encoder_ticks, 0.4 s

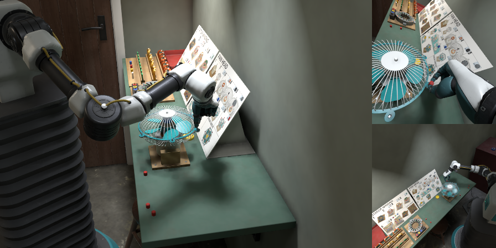R joints 6 61 99 83 -68 -21, 445 -427 174, -7 13 -99, 87 49 0, 1, tips 15 35 124, 16 58 126, 7 45 63, -10 43 56, -22 42 51. Torso joints 439. Base. Camera -350 -1303 848, 56 66 -50, 76 -65 -1
2112,2739,3172,2990,1278,1804,1,15,35,124,16,58,126,7,45,63,-10,43,56,-22,42,51,439,0,0,2048

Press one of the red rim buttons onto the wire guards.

2110,2728,3169,2982,1277,1801,0,17,46,121,17,46,121,7,45,63,-10,44,55,-21,41,52,439,0,0,2048
